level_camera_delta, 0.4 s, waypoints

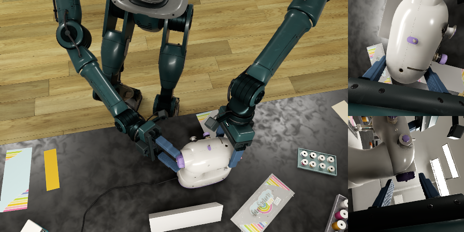R 30 742 277, 69 -24 -68, -8 -96 26, 57. L 171 750 310, -9 94 -33, -29 29 91, 80. Camera 897, 3 87 49, 100 -4 0

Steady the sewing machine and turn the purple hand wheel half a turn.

R500500500500500500500 L501500500500500500520
